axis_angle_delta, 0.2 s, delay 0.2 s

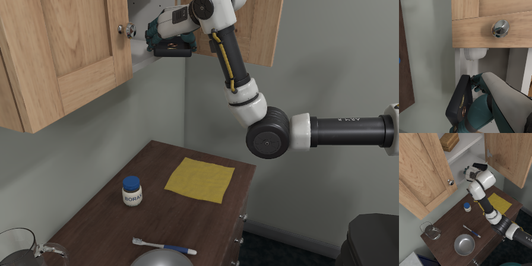R 591 -398 1353, 18 -71 -68, 98 22 3, 96, tips 15 -10 123, 20 106 124, 4 99 126, -13 99 121, -28 98 105. Camera 441 376 1551, 8 -86 -50, -99 -11 4

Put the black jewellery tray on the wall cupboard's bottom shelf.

position: 7.3 -3.3 -0.3; rotation: -0.06 -0.07 1.00 3.2; gripper: 8.1; thumb: 0.0 2.9 0.3; index: 0.0 -2.0 0.4; middle: 0.0 -1.2 0.0; ring: 0.0 0.0 0.0; little: 0.0 0.0 0.0
